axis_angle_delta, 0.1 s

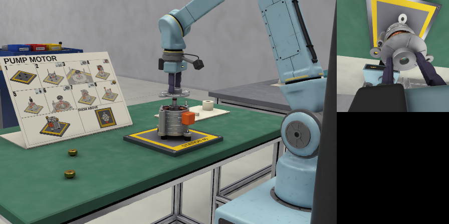R 513 9 177, 1 0 -100, 37 -93 0, 45. Camera -304 899 382, 66 -71 -23, -73 -69 2

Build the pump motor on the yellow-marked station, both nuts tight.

position: 0.0 0.0 -0.2; rotation: -0.81 -0.45 -0.38 0.1; gripper: 3.5
